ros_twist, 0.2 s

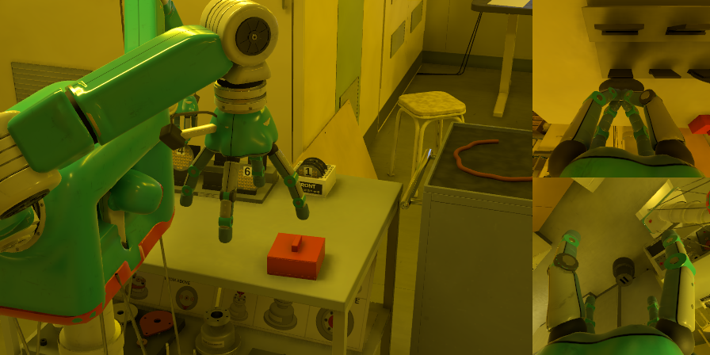R 417 -311 1355, 0 0 -100, -1 100 0, 126, tips 0 -73 123, 72 0 123, 0 72 123, -72 0 123. L -51 653 1004, -1 -24 -97, 73 66 -18, 1, tips 0 7 122, 6 0 123, 0 -7 123, -7 0 123. Base. Camera 664 -1104 1777, -24 87 -42, 97 26 -1

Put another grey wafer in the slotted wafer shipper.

right_twist: {linear: {x: 0.000, y: 0.000, z: 0.000}, angular: {x: 0.00, y: 0.00, z: 0.00}}
right_gripper: {position: 0.126}
right_thumb: {thumb_x: 0.000, thumb_y: 0.000, thumb_z: 0.000}
right_index: {index_x: 0.000, index_y: 0.000, index_z: 0.000}
right_middle: {middle_x: 0.000, middle_y: 0.000, middle_z: 0.000}
right_ring: {ring_x: 0.000, ring_y: 0.000, ring_z: 0.000}
left_twist: {linear: {x: 0.099, y: 0.059, z: 0.153}, angular: {x: 0.05, y: -0.02, z: 0.00}}
left_gripper: {position: 0.000}
left_thumb: {thumb_x: 0.000, thumb_y: 0.000, thumb_z: 0.000}
left_index: {index_x: 0.000, index_y: 0.000, index_z: 0.000}
left_middle: {middle_x: 0.000, middle_y: 0.000, middle_z: 0.000}
left_ring: {ring_x: 0.000, ring_y: 0.000, ring_z: 0.000}
cmd_vel: {linear: {x: 0.000, y: 0.000}, angular: {z: 0.00}}
